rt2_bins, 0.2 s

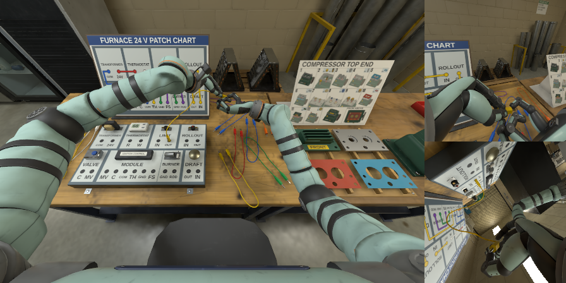R 570 -41 232, 81 56 14, -57 82 0, 18, tips 14 19 90, 14 61 91, 5 37 64. L 570 -26 249, 0 -71 -70, -100 -4 4, 0, tips 14 -25 104, 18 -33 102, 6 -43 106. Base. Head 0 49. Camera 122 0 568, 58 0 -81, 0 -100 0

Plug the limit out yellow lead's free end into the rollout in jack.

0 113 116 125 123 136 125 177 127 122 128 127 133 128 128 128 127 128 129 127 130 128 127 254 127 130 129 128 128 128 127 131 126 128 128 128 128 128
